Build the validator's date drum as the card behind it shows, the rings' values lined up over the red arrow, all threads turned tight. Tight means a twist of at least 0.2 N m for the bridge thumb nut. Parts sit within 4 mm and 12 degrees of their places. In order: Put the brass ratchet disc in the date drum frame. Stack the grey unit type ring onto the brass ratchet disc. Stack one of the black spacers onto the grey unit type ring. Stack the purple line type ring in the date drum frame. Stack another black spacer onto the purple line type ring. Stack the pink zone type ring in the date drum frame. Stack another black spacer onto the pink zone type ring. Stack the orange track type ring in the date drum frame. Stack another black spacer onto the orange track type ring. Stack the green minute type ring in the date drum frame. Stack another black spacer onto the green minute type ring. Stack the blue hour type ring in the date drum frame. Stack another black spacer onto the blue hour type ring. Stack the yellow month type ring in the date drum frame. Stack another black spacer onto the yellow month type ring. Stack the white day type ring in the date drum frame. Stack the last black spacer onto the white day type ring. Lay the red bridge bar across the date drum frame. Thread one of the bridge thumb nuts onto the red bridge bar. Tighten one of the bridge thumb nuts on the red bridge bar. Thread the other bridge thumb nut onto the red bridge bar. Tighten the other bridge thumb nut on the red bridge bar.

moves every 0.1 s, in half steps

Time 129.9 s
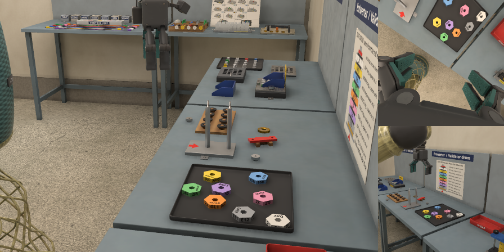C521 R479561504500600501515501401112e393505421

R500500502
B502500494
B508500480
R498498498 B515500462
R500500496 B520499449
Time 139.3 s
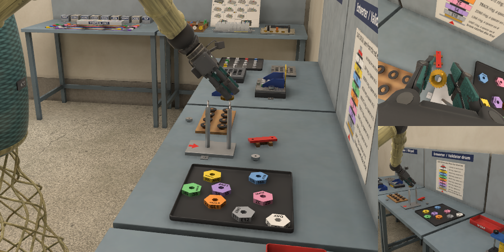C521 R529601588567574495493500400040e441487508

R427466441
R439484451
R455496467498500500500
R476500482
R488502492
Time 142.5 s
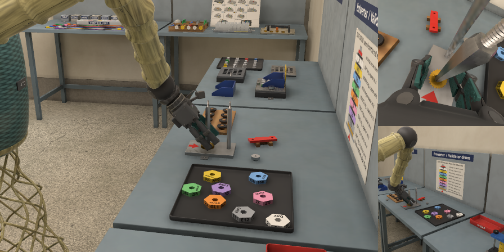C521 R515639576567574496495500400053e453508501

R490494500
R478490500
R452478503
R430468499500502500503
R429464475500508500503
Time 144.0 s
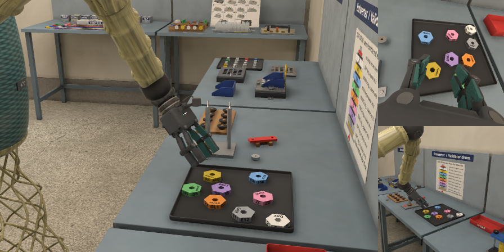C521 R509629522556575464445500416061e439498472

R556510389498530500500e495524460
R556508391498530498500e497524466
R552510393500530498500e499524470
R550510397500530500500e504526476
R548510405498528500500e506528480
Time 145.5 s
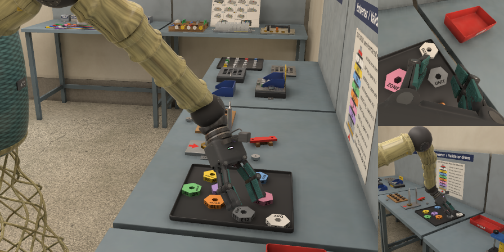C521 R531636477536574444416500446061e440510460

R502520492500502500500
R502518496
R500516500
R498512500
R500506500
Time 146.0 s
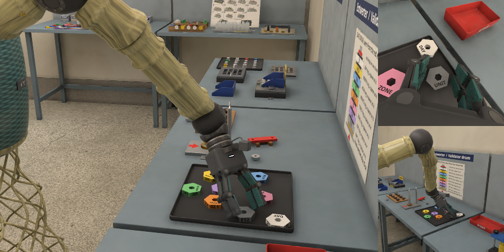C521 R531641476535574443415500447061e441513461

R500502502
hold
R500500502500500500479
R500498500
Re498504494
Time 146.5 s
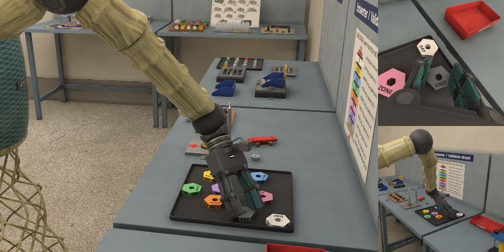C521 R532641476535574443415500447047e442513461

hold
hold
hold
R500498502500500500490
hold
hold
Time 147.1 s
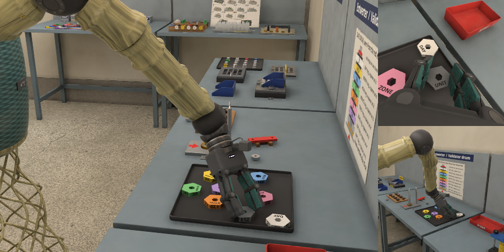C521 R532641476535575443415500447047e441514460

hold
hold
R498488502
R498472504500498500500
R498450514500494500500
R497432530500488500500e478458498
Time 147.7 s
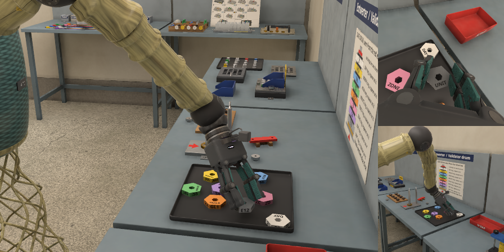C521 R531633478538574445417500444047e439510460

R493420560498480500500e474450503
R488420584498472500500
R486426602500474500500
R482434610500480500500e489452536
R480444614500488500500e499462546
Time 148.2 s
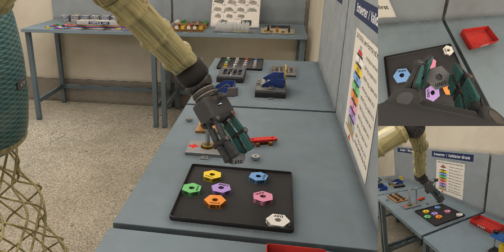C521 R528613503549574453431500428047e434495465

R478450616500492500500e505464558
R476456618e509468568
R476458620e511472574
R474460623500502502500e512476578
R474464623e512480580
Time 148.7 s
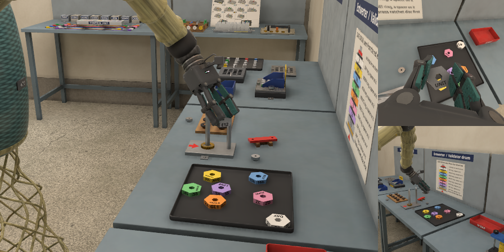C521 R521602536549574454432500427047e436487484

R474470623e512484582
R476472622e512488584
R478478620e512492582
R482486612502498500500e512498578
R486494590502496500500e509502564
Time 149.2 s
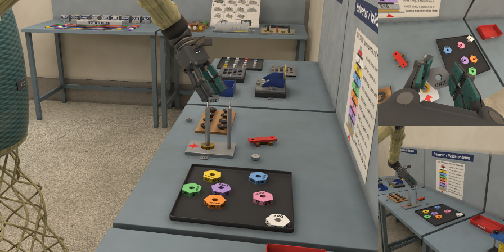C521 R515596568549574455432500426047e439484507

R491500566500494500500e509504546
R495500538e507504526
R498502518
R500500506
hold
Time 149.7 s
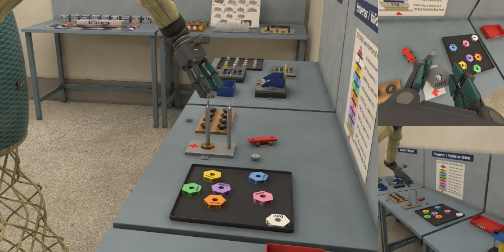C521 R514596575550574456434500425047e440485514

hold
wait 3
R500502498
hold
R498500500
hold
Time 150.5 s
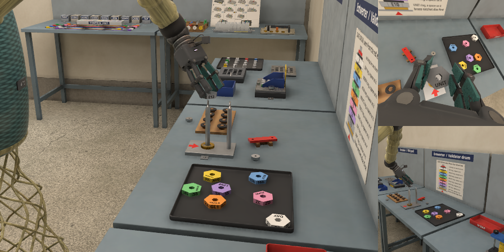C521 R514596575550574456434500425047e440485514

hold
R500506500
R500514500
R498526502
R498532502502500500500
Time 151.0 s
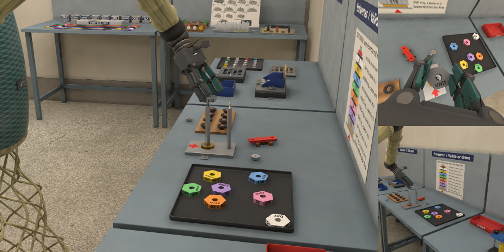C521 R514600575550574456434500425047e441486515

R498532502e512518502
R498532500e514520502
R498538500e514522508
R500546500e516524512
R500560500e522534516
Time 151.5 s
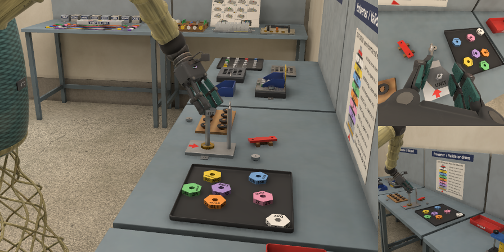C521 R514611575550575456434500425047e445492517

R500570500e526540517
R498574500e526544519
R498574502e524544520
R498572502e524546518
R498568500e522544516
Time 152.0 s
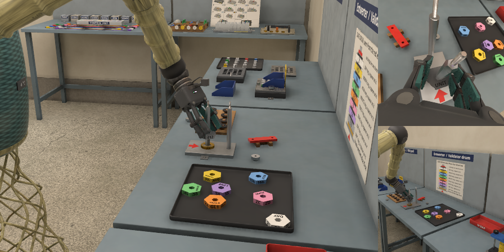C521 R514631575550574456434500425047e452503522

R498548500e516532510
R498526502500500500512
hold
hold
hold
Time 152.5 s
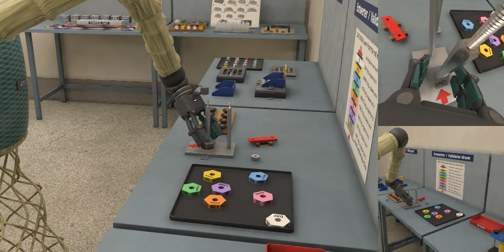C521 R514636575550574456434500425059e454508523

R500500498
hold
hold
hold
R494496506
R484490514
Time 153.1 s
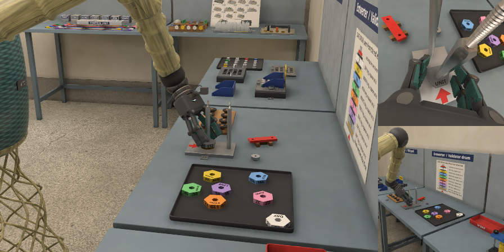C521 R513636576550574456434500425059e454508524

R467480533500492500500
R453472551500482500494e484472516
R457478557500464500500e484472506
R471486555500446500490e486472494
R487494552500436500500e490478484
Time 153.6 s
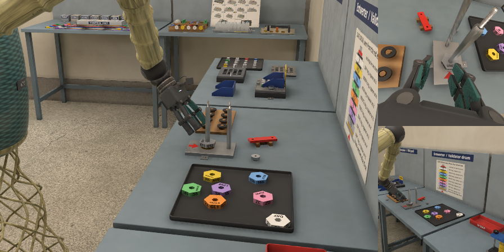C521 R504631588560574470455500411049e450501526

R499494558500434500500e494486480
R515494568500438500500
R534494575500440500500
R551500571500438500500
R561502563502438500500
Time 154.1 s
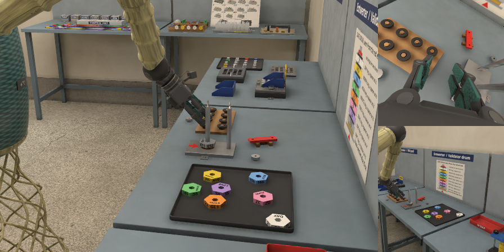C521 R512630608566574511517499402049e450500523

R567504551502442500500
R565504543502444500500
R553504533502454500500
R540504521500466500500
R524502514500480500500
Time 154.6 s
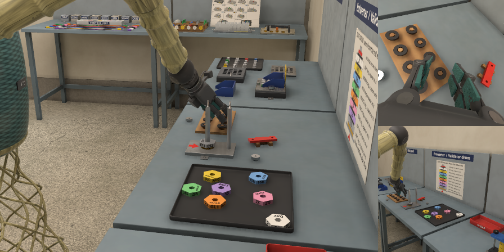C521 R526631617556575537555500417049e452504521

R512500506
R504500502502498500500
hold
hold
R508506502
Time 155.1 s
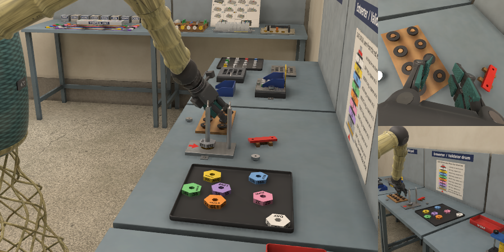C521 R527632618555574538557501418049e453505521

R514512502
R514518502
R510520502
R506518502
R502516500
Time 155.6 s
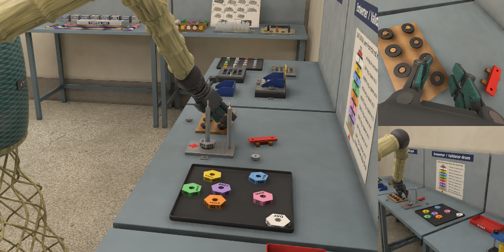C521 R530636618555574538557501418049e455510522

R500512500
R500506500
hold
R500500500500500498479
hold
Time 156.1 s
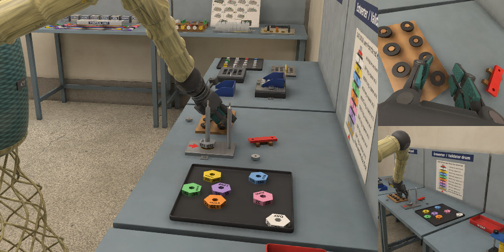C521 R530638618555574538557500418044e456512521

hold
hold
hold
hold
R500490500500500500490
R498478500e486472514
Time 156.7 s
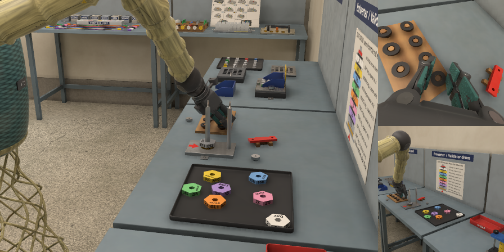C521 R530637618555574538557500418035e456512520

R496454494e474448517
R492432486e464428509
R487412466e454412493
R481408448498500502500e444406479
R477410432e437408465
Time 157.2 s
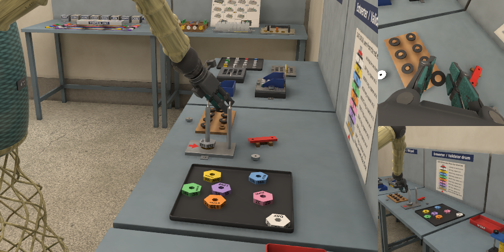C521 R527618611555574538557500418035e446493519

R472414423e433410459
R470422417e433418453
R470432413e433426451
R470448413e441444445
R470466417e453462439
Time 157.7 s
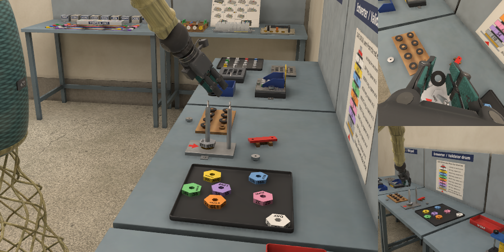C521 R519599589555574538557500418035e429473503

R475486430e469480445
R483496450e481492456
R491502472e491500474
R496502488e496500490
R498502496e498498498
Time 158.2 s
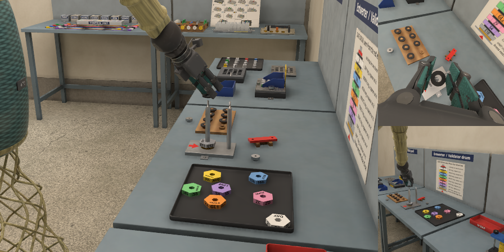C521 R515597577555574538557500418035e424471493

hold
R500500500
hold
hold
R500506502
R500512502
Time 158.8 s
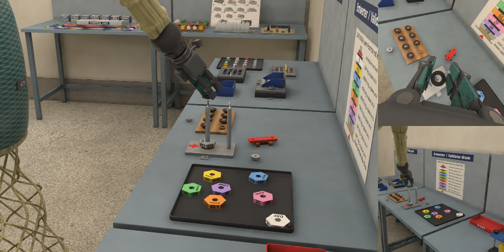C521 R515598577555574538557500418035e424471493

R502522502e520524484
R502530502e526532479
R502532504e526536477
R500530502e524534478
R500532500e526536477
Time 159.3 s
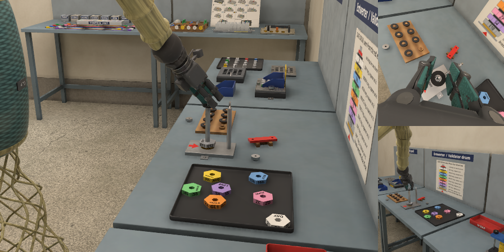C521 R515606577555575538557500418035e430479488

R498538502e528542475
R500552500500500498500e535556471
R500564500
R500568502
R500568500
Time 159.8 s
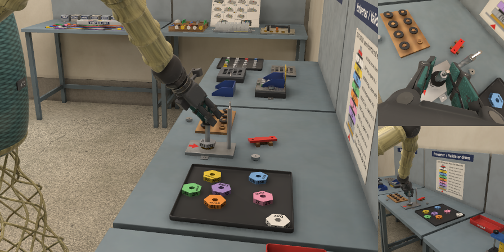C521 R515622577555574538557500418035e440494481

R500568500
R500562502e530564483
R500544500
R500522502500500500512
R498506502
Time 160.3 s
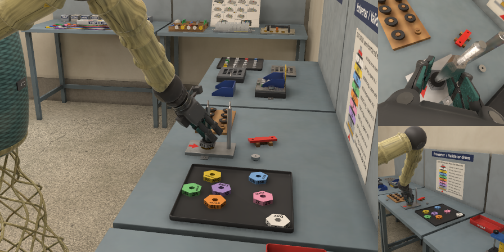C521 R515634577555574538557500418047e447509477

R498502500
hold
R500500500
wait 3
R494496496
R484490490
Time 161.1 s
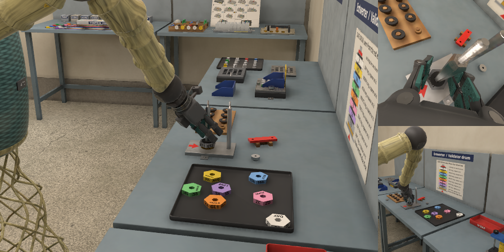C521 R515634577555574538557500418047e446509476

R465480475
R451472457500500500504
R457476433e457476435
R472488415500500500507e453484427
R494500398e450494421
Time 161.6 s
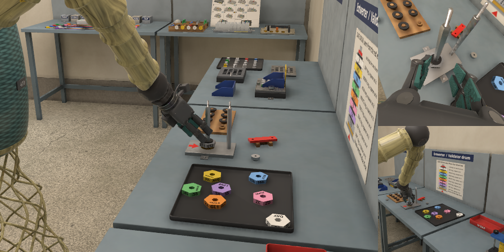C521 R505628563555574538557500418056e437504461

R508508388500500500503e450508417
R518508384e448514415
R524510384e450518423
R534512387e459506445
R540510391e467496467
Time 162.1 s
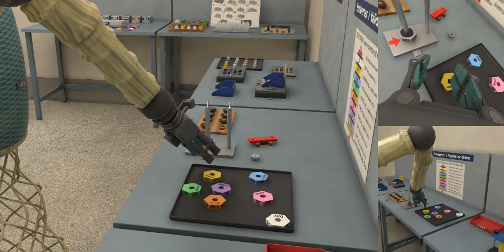C521 R510631532555574539557500418059e424507440

R540510397e473498475
R536510407e480498480
R527510425e488496490
R519508448e494496496
R509504470498500500500e496498498
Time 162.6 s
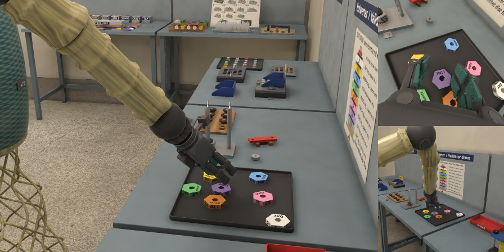C521 R518634509555574539557500418059e419507436

R504502486e498498500
Re500498502
hold
hold
hold
hold
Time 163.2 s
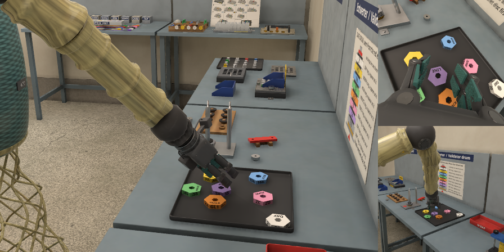C521 R519634507555574538557500418059e419506436

hold
R498500502
hold
R500498502
hold
hold
